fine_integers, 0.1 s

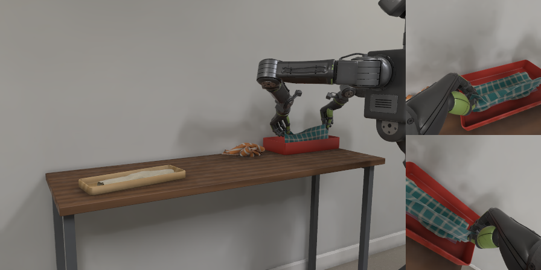R 571 -162 117, 6 -4 -100, 100 2 6, 0, tips 15 41 125, 22 52 126, 4 49 126, -13 47 122, -27 49 109. L 568 95 104, 0 -51 -86, -100 -4 3, 0, tips 15 -45 122, 21 -57 125, 4 -56 125, -12 -51 121, -28 -53 110. Base. Camera -851 1285 376, 88 -45 -16, -46 -89 0
57129,-16199,11714,21544,21903,232,0,1473,4116,12488,2165,5154,12605,377,4861,12595,-1263,4687,12184,-2726,4876,10898,56821,9540,10397,19606,-18670,5076,0,1489,-4482,12211,2077,-5693,12512,411,-5571,12469,-1219,-5116,12113,-2754,-5327,10959,0,0,0

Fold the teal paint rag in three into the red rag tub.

57537,-16262,11396,21433,21988,98,0,1800,6635,11383,1935,3470,11878,478,4138,12273,-1263,4681,12185,-2731,4902,10870,57144,9568,10168,19889,-18510,4743,0,1724,-6038,11517,2004,-4514,12039,462,-5106,12237,-1220,-5192,12111,-2762,-5320,10960,-5,4,0
